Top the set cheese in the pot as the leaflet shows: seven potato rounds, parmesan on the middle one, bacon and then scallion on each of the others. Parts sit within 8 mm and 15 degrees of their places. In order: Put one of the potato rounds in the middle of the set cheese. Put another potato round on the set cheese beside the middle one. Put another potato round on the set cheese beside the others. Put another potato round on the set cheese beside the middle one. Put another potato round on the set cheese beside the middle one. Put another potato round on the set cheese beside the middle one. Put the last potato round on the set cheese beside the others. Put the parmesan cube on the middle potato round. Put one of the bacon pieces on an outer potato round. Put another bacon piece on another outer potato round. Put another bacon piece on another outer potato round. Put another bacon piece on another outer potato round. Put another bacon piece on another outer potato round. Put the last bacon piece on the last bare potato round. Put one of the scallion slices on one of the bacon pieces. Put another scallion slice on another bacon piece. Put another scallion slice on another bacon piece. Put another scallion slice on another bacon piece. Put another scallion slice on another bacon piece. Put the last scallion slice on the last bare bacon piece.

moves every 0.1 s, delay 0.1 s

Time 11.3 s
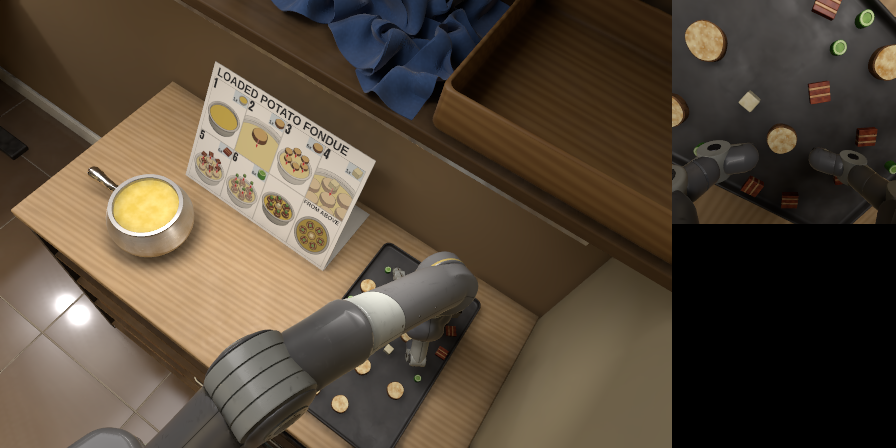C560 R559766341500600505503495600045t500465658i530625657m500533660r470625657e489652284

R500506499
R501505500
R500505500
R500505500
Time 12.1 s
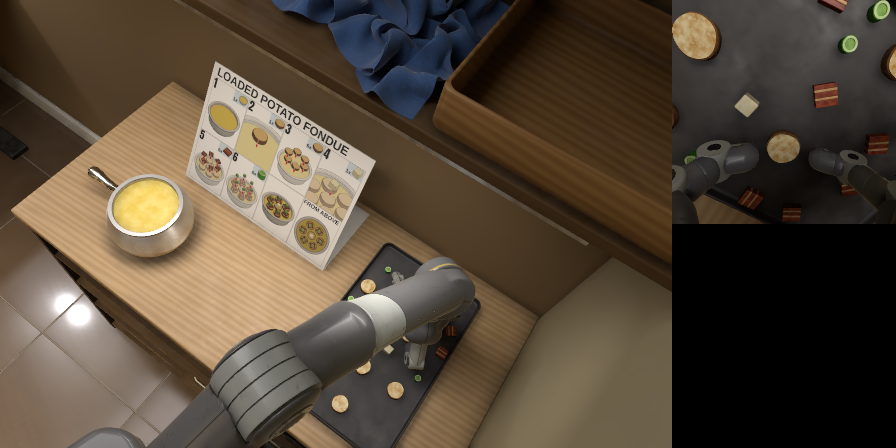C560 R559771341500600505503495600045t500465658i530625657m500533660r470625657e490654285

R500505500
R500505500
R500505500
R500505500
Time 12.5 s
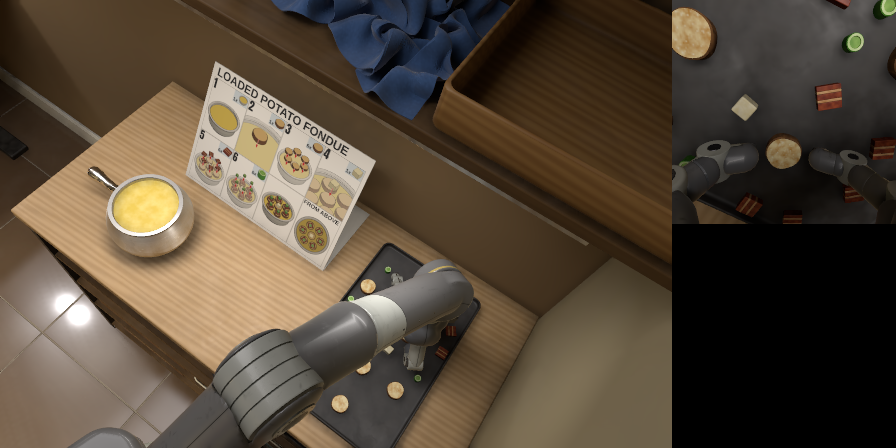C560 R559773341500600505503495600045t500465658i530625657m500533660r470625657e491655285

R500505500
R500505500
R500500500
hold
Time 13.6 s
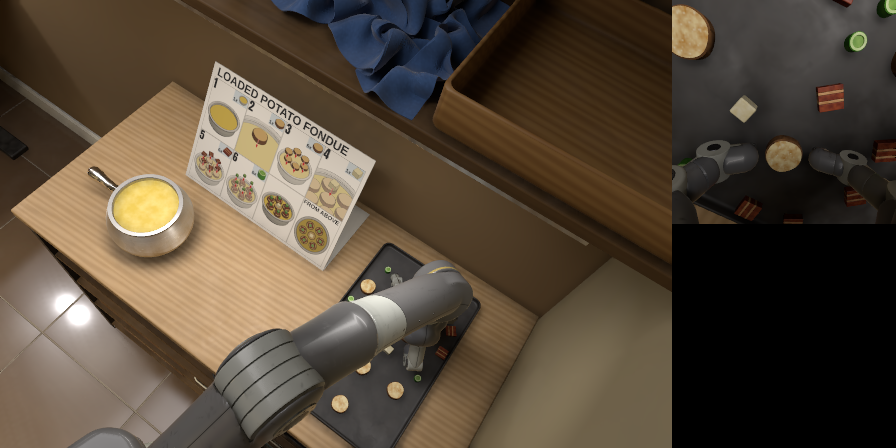C560 R559774341500600505503495600046t500464658i530625657m500533660r470625657e491655285

Rt500503499i500499501r500499501
Rt500505498i500495504m500494498r500495504
Rt500501500i500499500m500498500r500499500
R500499500i500501499m500501501r500501499
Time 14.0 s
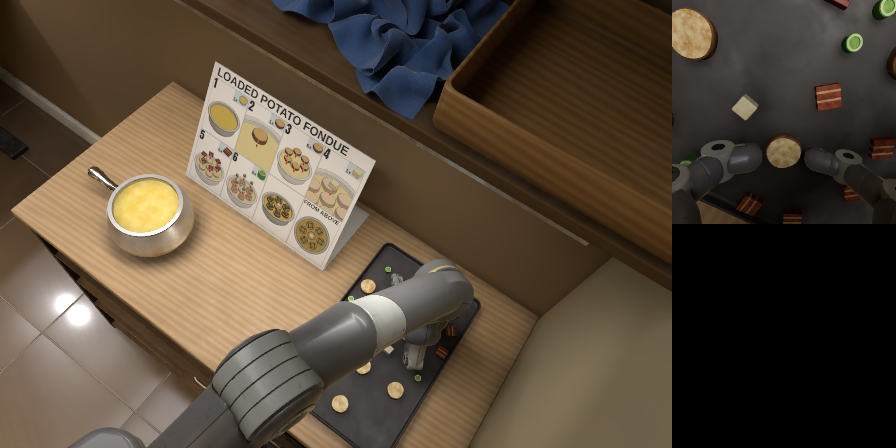C560 R559773341500600505503495600037t500469657i530623658m500528659r470623658e491655285

Rt500499501
hold
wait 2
R500499500t500506500m500495500
hold
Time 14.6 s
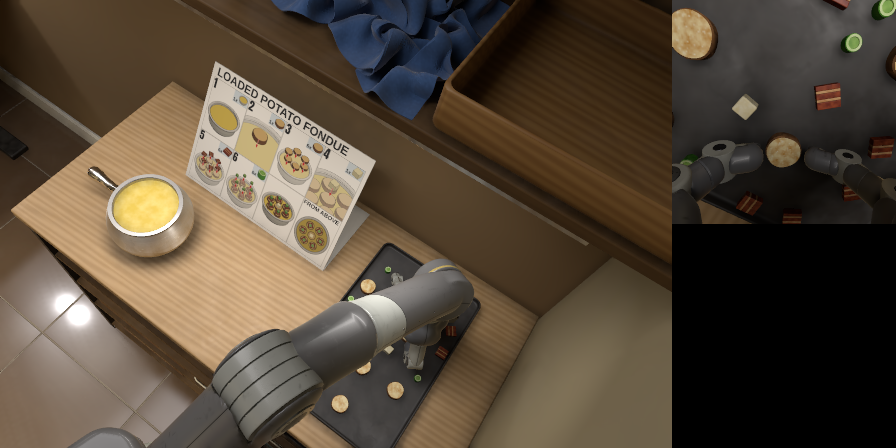C560 R559773341500600505503495600037t500469658i530625657m500529660r470625657e491655285

Rm500495500
Rt500503500m500495500
Rt500502500m500495500
Rt500498499m500499499
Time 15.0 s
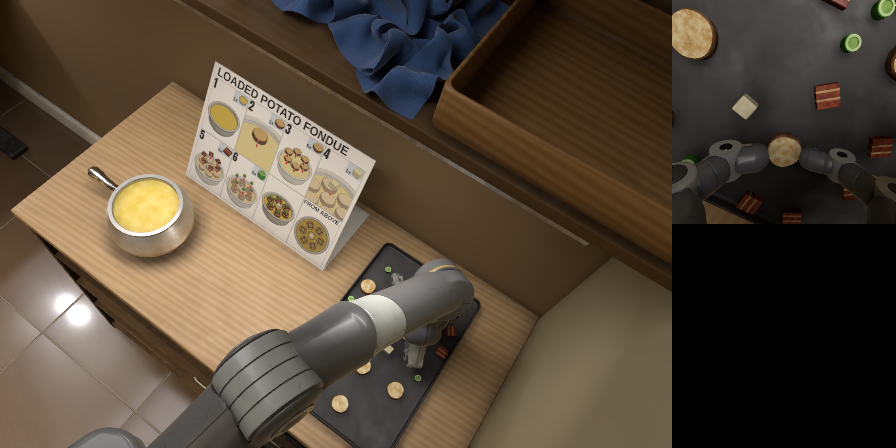C560 R559772341500600505503495600027t500474658i530624657m500524660r470624657e491655285

Rt500500498i500496503m500496497r500496503
Rt500501498i500493506m500495497r500493506
R500499500t500503498i500492506r500492506
R500497500t500504499i500492506r500492506
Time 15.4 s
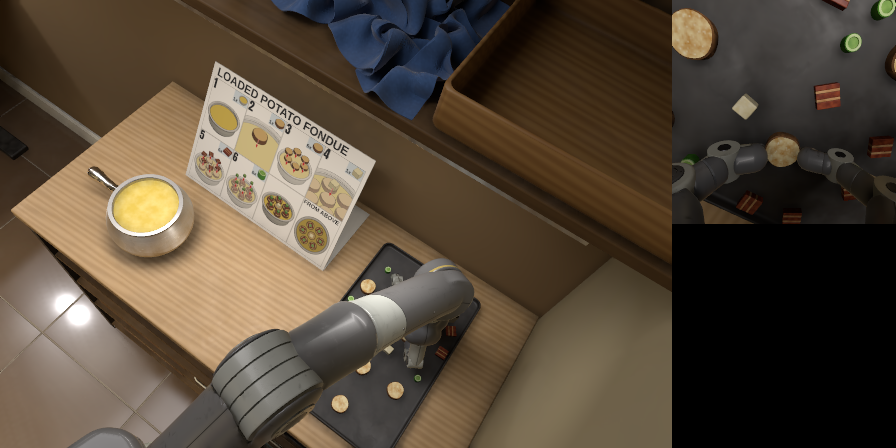C560 R559772341500600505503495600026t500473658i530621660m500522660r470621660e491655285

R498492500i500492506r500492506
R495485500i500492505r500492505
R487478500i500492505r500492505
R474471500i500492505r500492505
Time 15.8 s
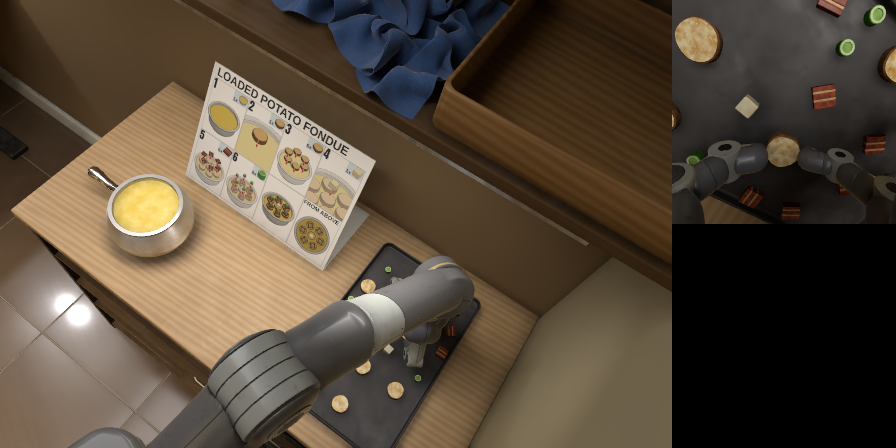C560 R558770341500600505503495600026t500473658i530613666m500522660r470613666e489653284

R461468501i500493504r500493504
R451469504500499500500i500494504r500494504
R445473506
R442476507
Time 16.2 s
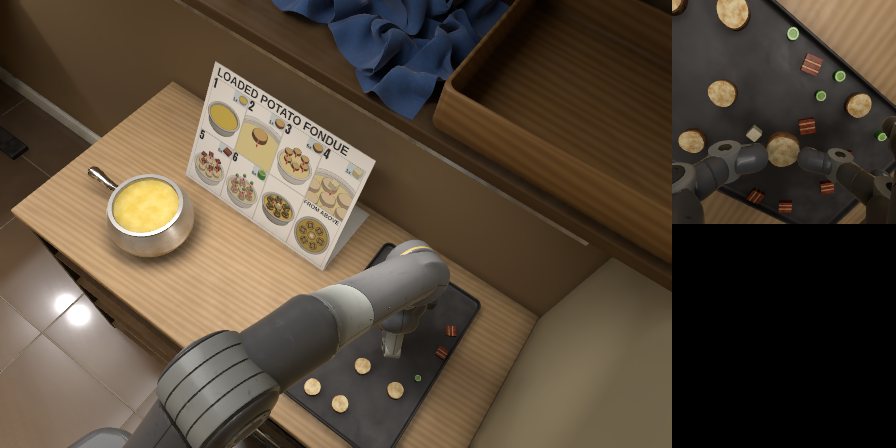C560 R545757342500600506503494600026t500473658i530603672m500522660r470603672e477641279

R441479509
R440482511499499500500
R439485513
R440486515
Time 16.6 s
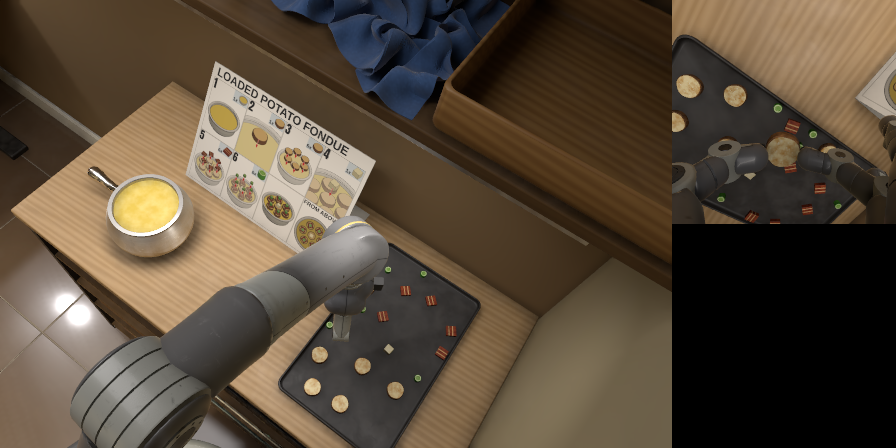C560 R516746347501600506502494600026t500473658i530601674m500522660r470601674e461631274

R441488517
R441489519
R441490520499499501500
R442491522
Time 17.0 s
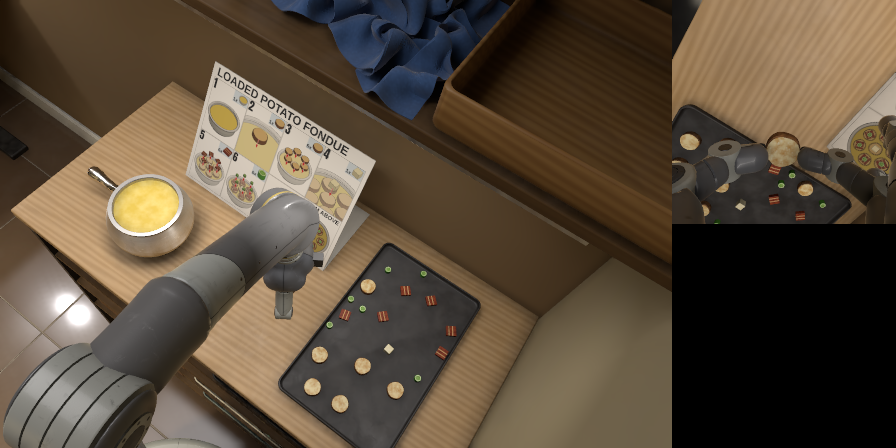C560 R490741354501600506502494600026t500473658i530601674m500522660r470601674e450627271

R443493524
R443494525
R444495527
R445496529
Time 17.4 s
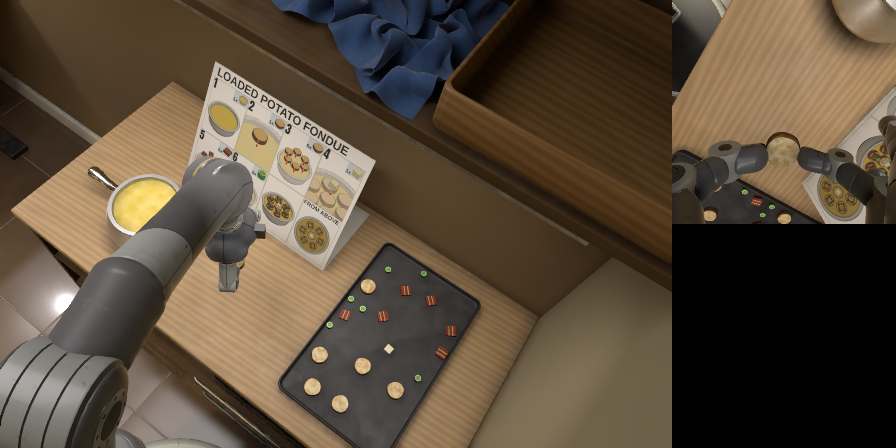C560 R464737365501600505502495600026t500473658i530601674m500522660r470601674e444627274

R445497531501499501500
R446499533
R449501535500499500500
R450503537
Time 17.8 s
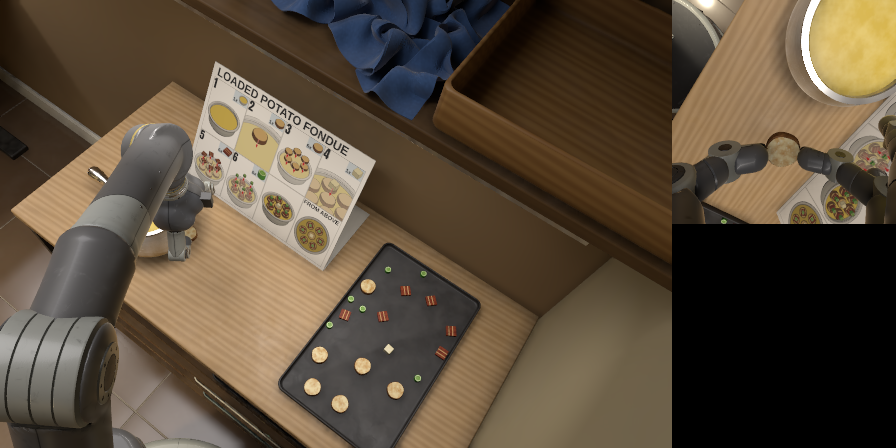C560 R440736379500600505501495600026t500473658i530601674m500522660r470601674e440631283

R453506537
R460508534
R471510527
R483511518
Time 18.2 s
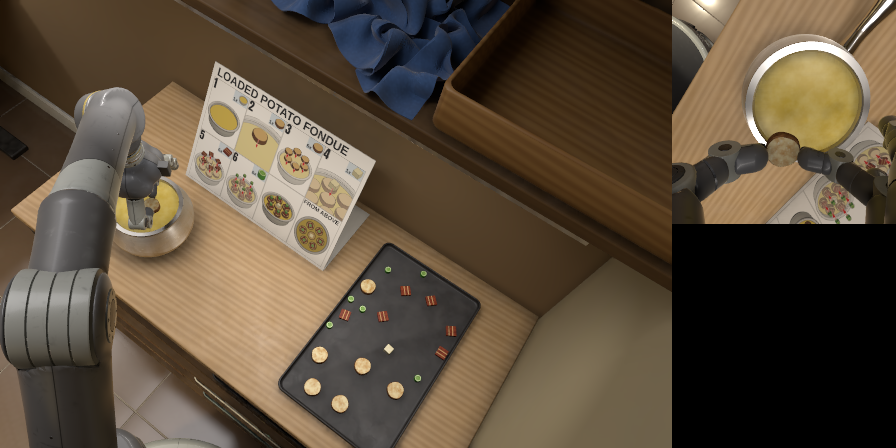C560 R419738395501600504500496600026t500473658i530601674m500522660r470601674e435641299

R493509509
R498504503
R500501500501499501500
hold
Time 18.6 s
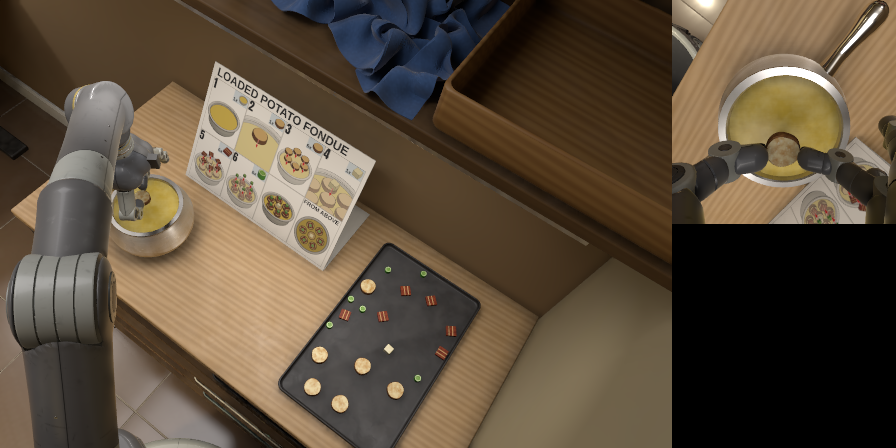C560 R414742401501600504500496600026t500473658i530601674m500522660r470601674e432645305

R501500500501500500500
hold
hold
R501507502
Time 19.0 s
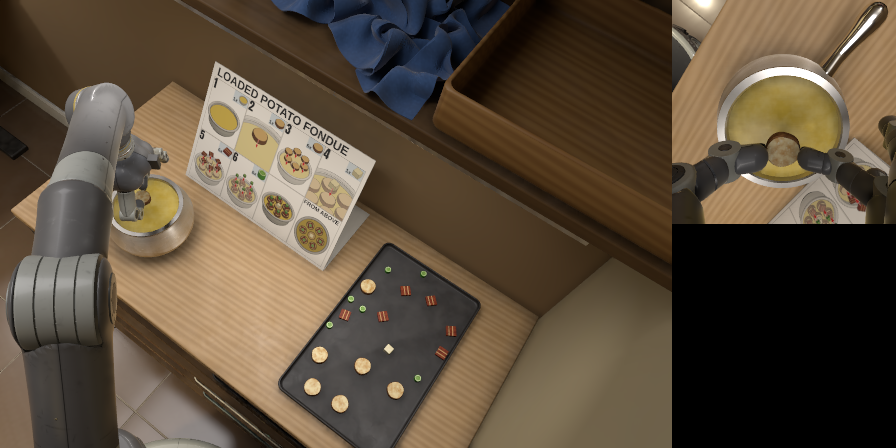C560 R414742401500600506500494600026t500473658i530601674m500522660r470601674e433645304

R501514503
R500517502
R500515501
R500511500
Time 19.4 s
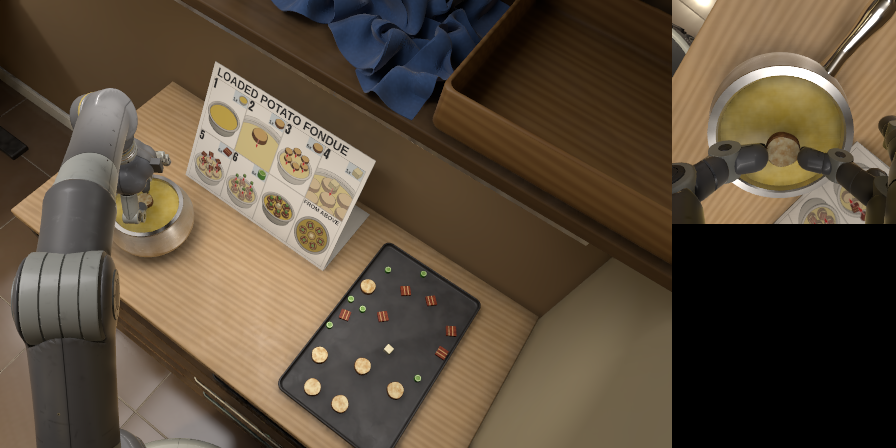C560 R414746402500600505500495600026t500473658i530601674m500522660r470601674e433646306

R500507500
R500503500
hold
R500500499
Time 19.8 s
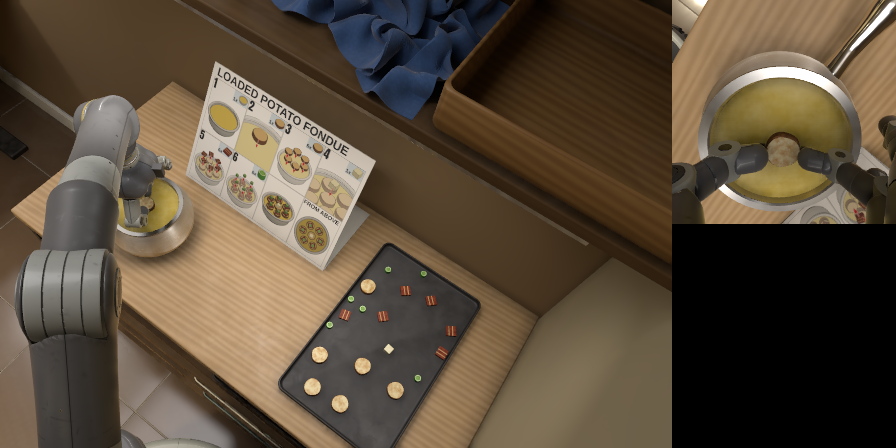C560 R414751402500600506500494600026t500473658i530601674m500523660r470601674e433647307

hold
Rt500502498m500497499
Rt500501500m500499500
Rt500499500m500501500
Rt500497500m500502500
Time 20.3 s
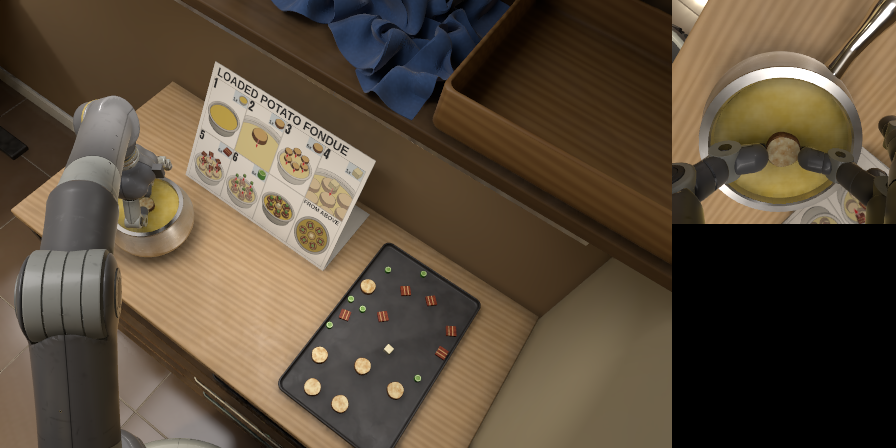C560 R414751402500600506500494600026t500474658i530601674m500523660r470601674e433647307

Rm500503500
Rt500498500i500509495m500503500r500509495
Ri500516490r500516490
Ri500516490r500516490
R501498500i500513491r500513491
R503490498i500509493r500509493
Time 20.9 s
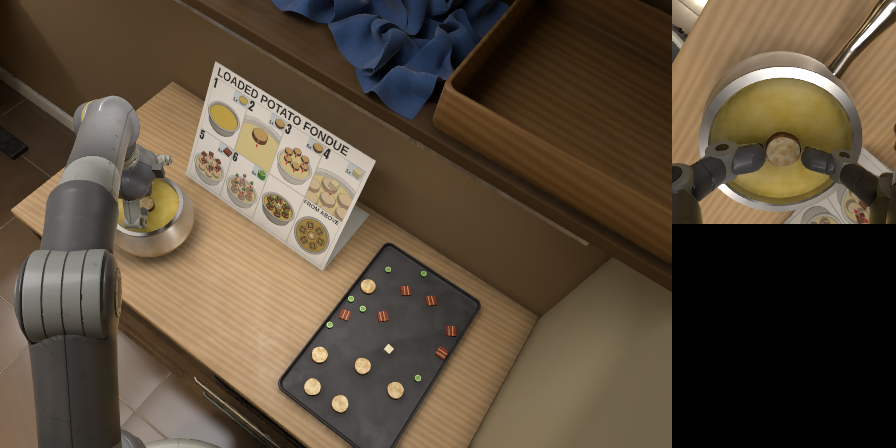C560 R414751402500600506500494600032t500471658i530612667m500526660r470612667e433647307

R507482495i500506495r500506495
R519476487500501500500i500504496r500504496
R532476479499502500500
R544481472499503500500r500502498
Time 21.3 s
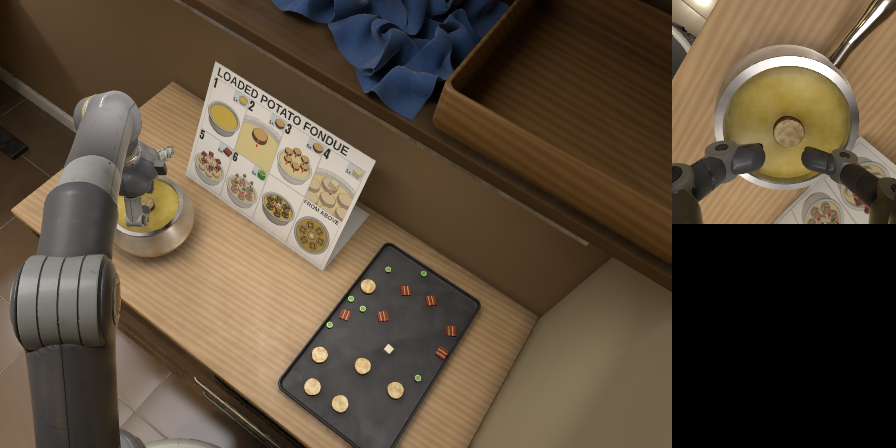C560 R418744399500600506500494600032t500471658i530623659m500526660r470623659e435643303

R551488468500504500500
R554495466500505500500i500501499
R554499465499504500500
R553502466499504500500
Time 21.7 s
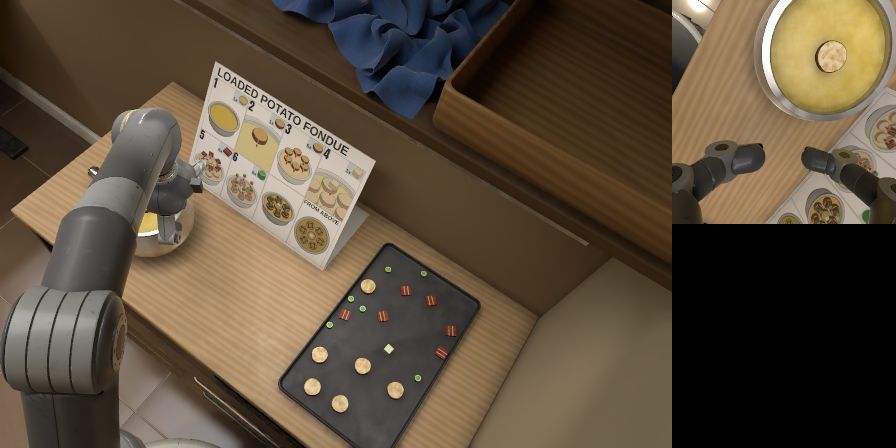C560 R440738385501600506506494600032t500471658i530624657m500526660r470625657e441634288

R553503466499504500500
R553504465499504500500
R554506466499504500500
R553508466499505500500
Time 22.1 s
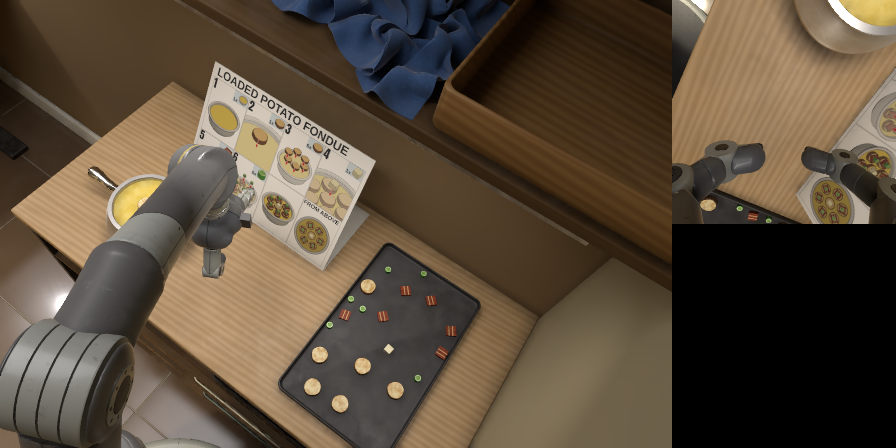C560 R463739369501600506512494599032t500471658i530625657m500526660r470625657e446629277

R553509466499505500500
R552509466500504500500
R553509467500504499500
R552511466499504499500
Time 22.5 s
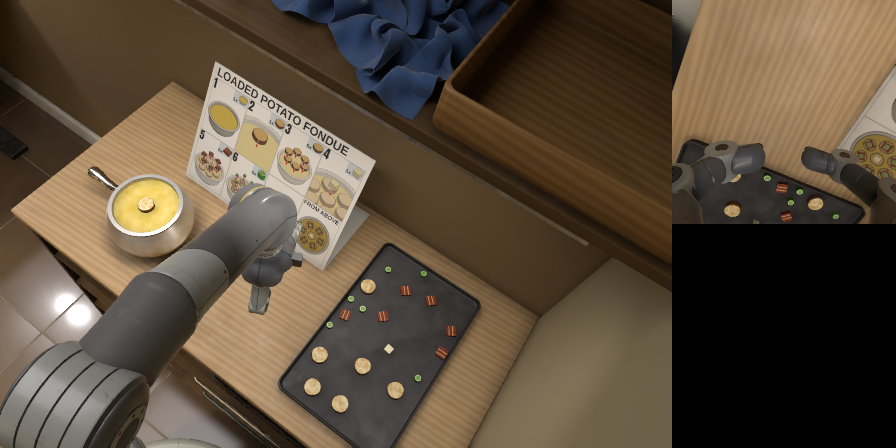C560 R484743356500600506518495598032t500471658i530625657m500526660r470625657e450627271

R553512466499504500500
R552513466500504500500
R552513467500505499500
R551513467500505499500e518506503
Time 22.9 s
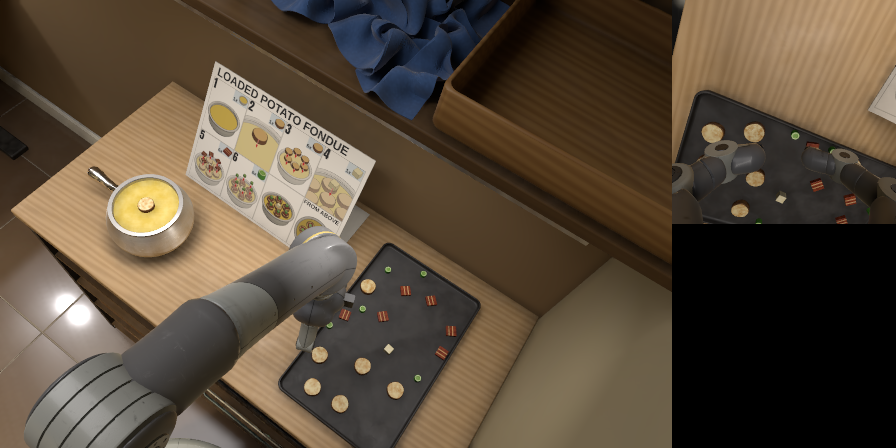C560 R507748340501600505524495597032t500471658i530625657m500526660r470625657e457628268

R552515467500504500500
R552516467500504499500
R551517467500504499500
R545518471500504499500
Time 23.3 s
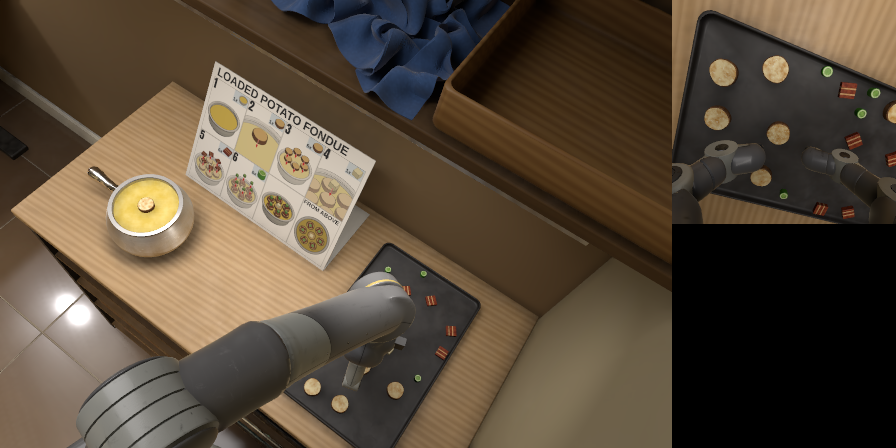C560 R533755323501600505531495595032t500471658i530625657m500526660r470625657e467632269

R537519476500504499500
R525517484500503499500
R514513491500503500500
R505507497
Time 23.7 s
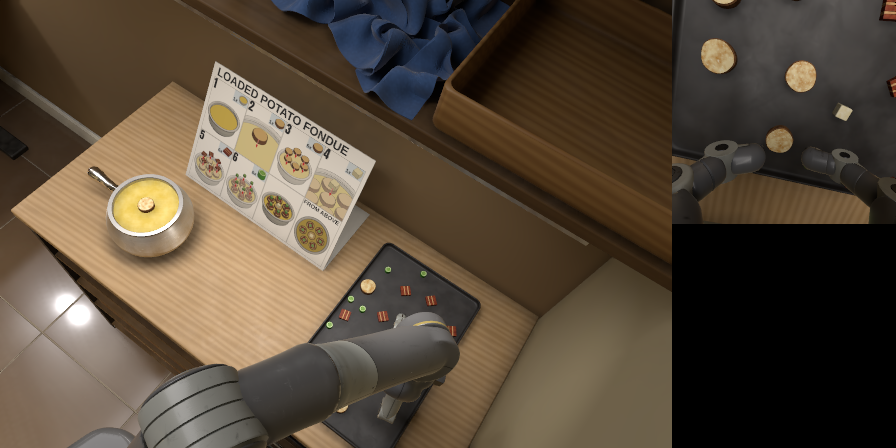C560 R549763312501600505536495593032t500471658i530625657m500526660r470625657e477637270

R501502499500500499500
hold
hold
hold
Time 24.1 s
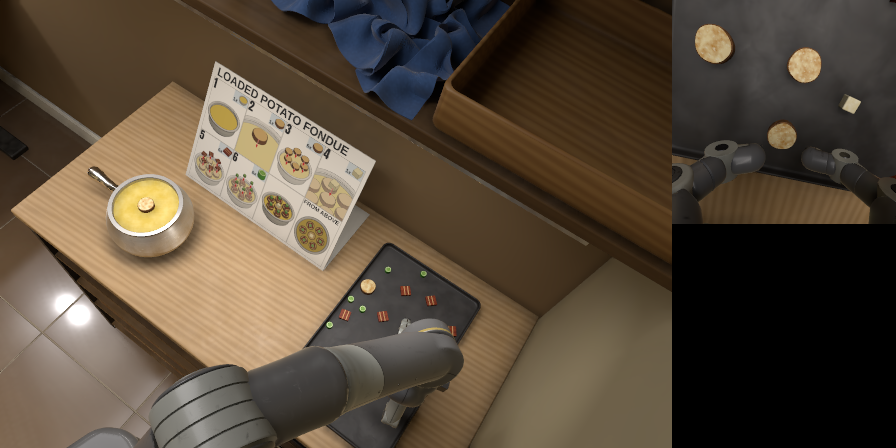C560 R551765311502600505537494593032t500471658i530625657m500526660r470625657e479638270

hold
R499506501t500498500m500503500
R499513501
R499516501
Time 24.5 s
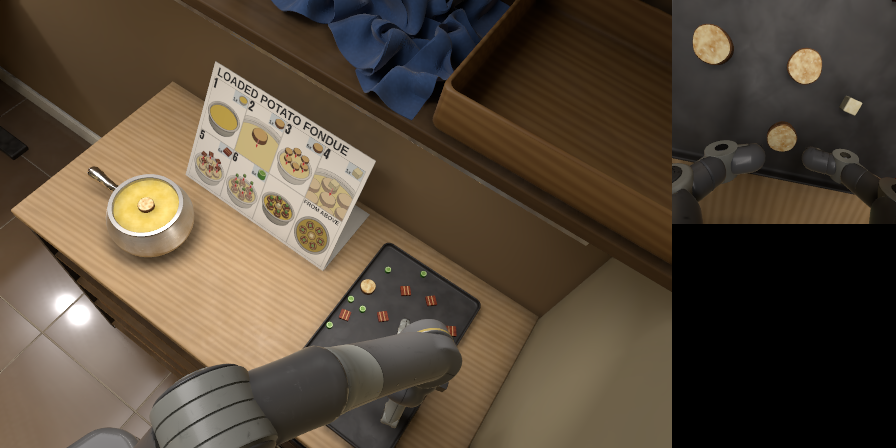C560 R550766312502600505537494593033t500471658i530625657m500527660r470625657e479638270

R499513500
R500509499
R500506500
hold
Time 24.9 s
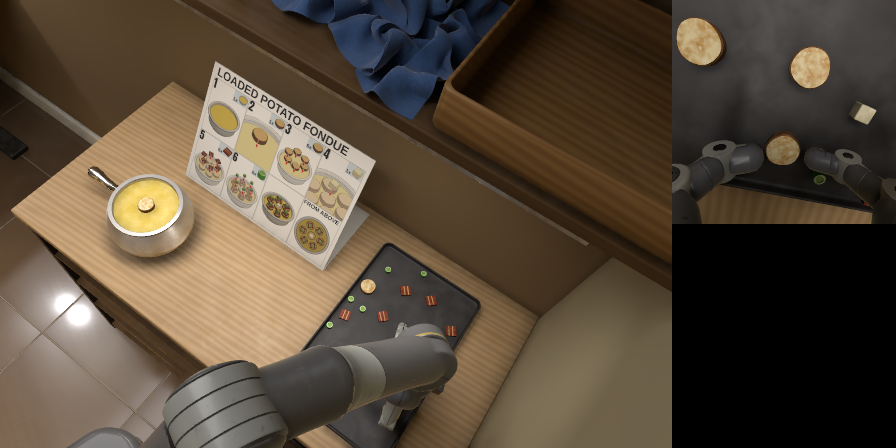C560 R550772312502600505537495593037t500469658i530625657m500529660r470625657e481640272

hold
hold
Rt500506500m500495500
hold
Rm500495500
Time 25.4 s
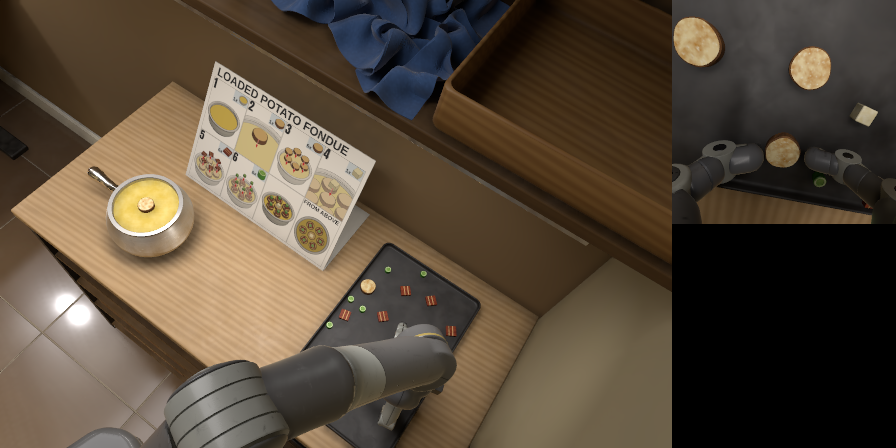C560 R550773312502600505537495593035t500470658i530625657m500528660r470625657e482641272

Rt500503500m500495500
Rt500502500m500495500
Rt500499499i500499501m500497498r500498501
Rt500500498i500494505m500495497r500493506
Ri500493506r500493506
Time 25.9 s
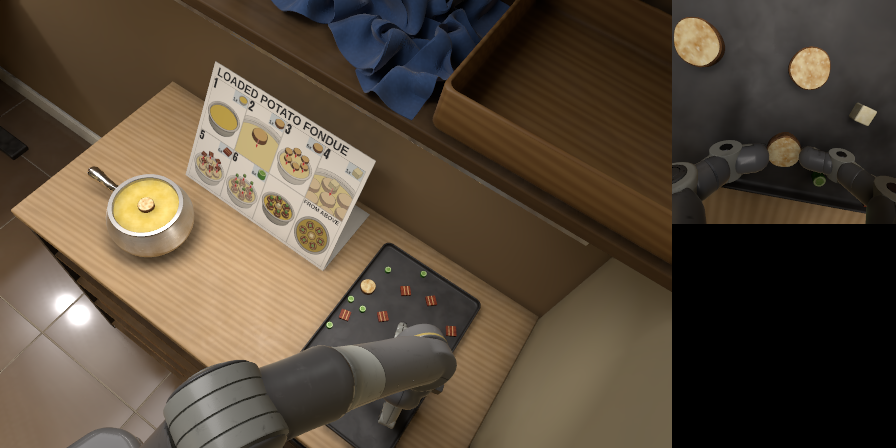C560 R550772312502600505537494593027t500474658i530624657m500524661r470624657e482641272

R500499500t500503499i500492506m500495498r500492506
R500497500t500504499i500492506r500492506
R499492501i500492506r500492506
R496484502i500492505r500492505
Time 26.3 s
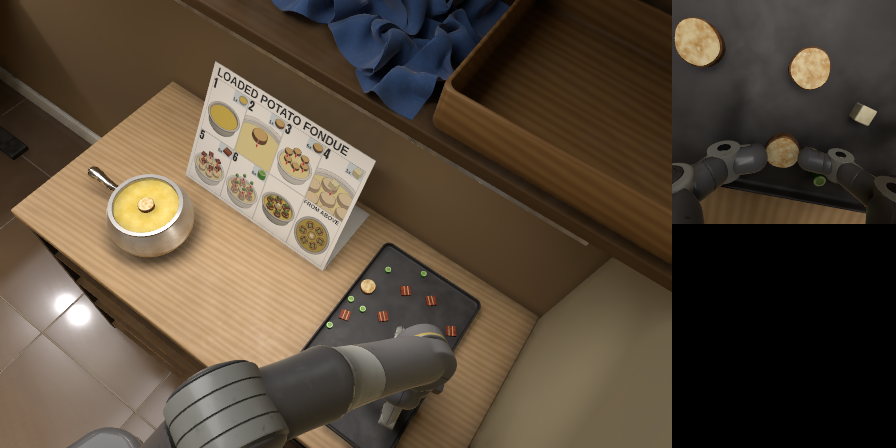C560 R550772312502600505537495593027t500473658i530616664m500523660r470615665e481640272

R488476507i500492505r500492505
R477470515i500492505r500492505
R466469522i500494504r500493504
R458471527499501500500i500494503
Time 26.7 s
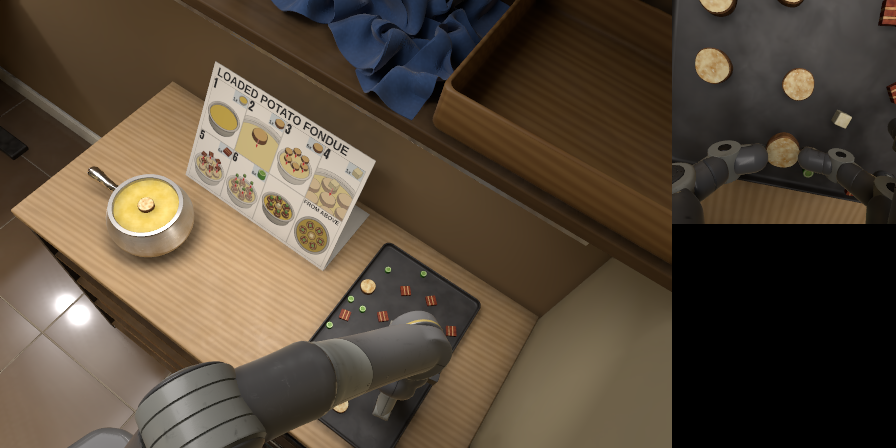C560 R546764314502600505537494593027t500473658i530607669m500523660r470607670e474636270

R453475530
R450479532
R450483532500500501500
R450485532
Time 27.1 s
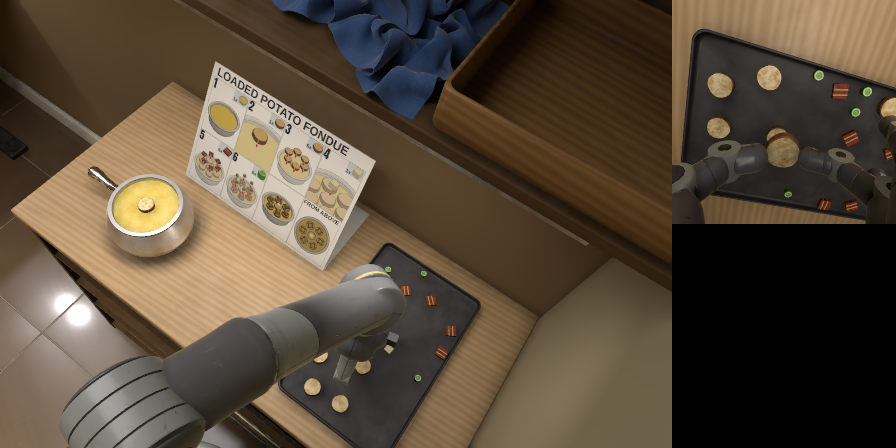C560 R524751329503600505538494592027t500473658i530600673m500523660r470601673e461629269

R449486533500501501500
R448488534
R448490534
R448491533
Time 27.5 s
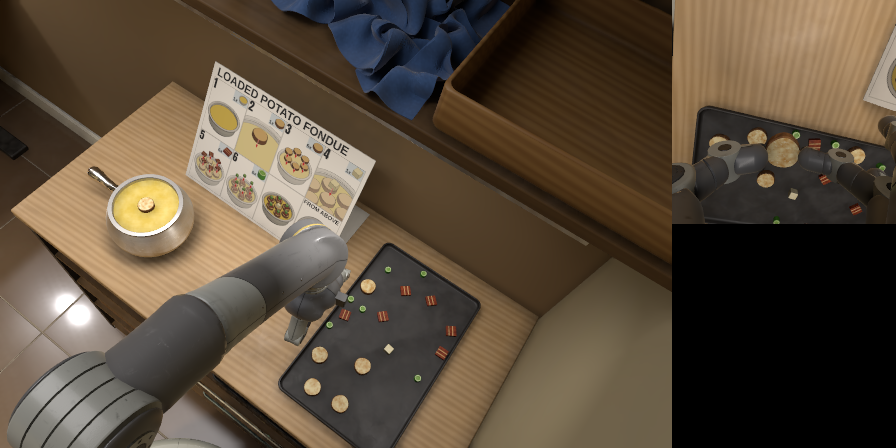C560 R502745344503600505539495592027t500473658i530600673m500523660r470601673e452627269

R448491533
R448492534
R448494534500501500500
R448495534
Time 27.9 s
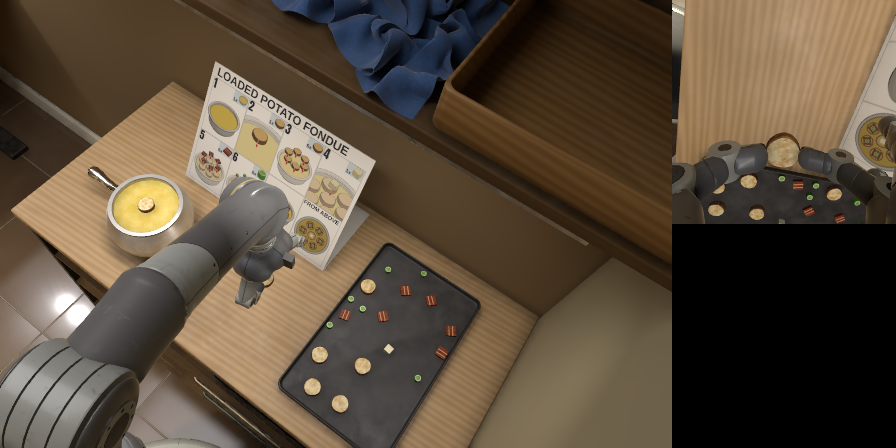C560 R479741359502600505539495592027t500473658i530600673m500523660r470601673e447627273

R447496533
R448497533
R448497534
R447498534501501501500
